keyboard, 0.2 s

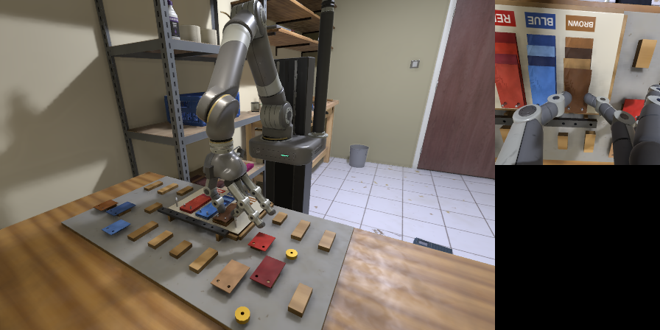R -67 347 582, 2 100 3, 85 0 -52, 21, tips 0 -23 176, 30 122 159, 0 22 178, -30 122 160. Base. Camera 408, -1 35 94, 100 3 0

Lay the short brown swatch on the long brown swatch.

> r1 thumb 0 -4 1 index 0 2 -2 middle 0 4 1 ring 0 2 -2
